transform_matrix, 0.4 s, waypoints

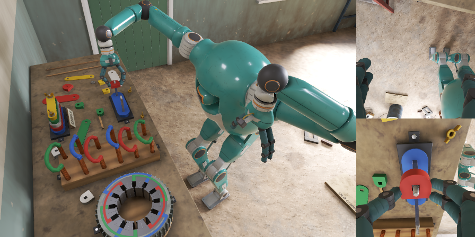R 463 -340 121, 3 28 -96, -99 13 0, 40, tips 0 -29 145, 12 29 146, -12 28 147. L 268 357 271, 0 0 -100, 0 -100 0, 126, tips 0 75 145, 12 -74 147, -12 -74 147. Base. Camera 739 648 846, -40 -59 -70, -85 53 3
right matrix: -0.123 -0.992 0.033 0.463 -0.952 0.128 0.280 -0.340 -0.282 0.003 -0.959 0.121; gripper: 0.040; thumb: 0.000 -0.029 0.145; index: 0.012 0.029 0.146; middle: -0.012 0.028 0.147
left matrix: 1.000 0.000 0.000 0.268 0.000 -1.000 0.000 0.357 0.000 0.000 -1.000 0.271; gripper: 0.126; thumb: 0.000 0.075 0.145; index: 0.012 -0.074 0.147; middle: -0.012 -0.074 0.147
base: 0.000 0.000 0.000

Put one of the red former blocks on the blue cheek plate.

right matrix: -0.123 -0.992 0.034 0.463 -0.951 0.128 0.280 -0.340 -0.282 0.002 -0.959 0.068; gripper: 0.026; thumb: 0.000 -0.014 0.140; index: 0.012 0.016 0.143; middle: -0.012 0.015 0.144
left matrix: 1.000 0.000 0.000 0.269 0.000 -1.000 0.000 0.357 0.000 0.000 -1.000 0.271
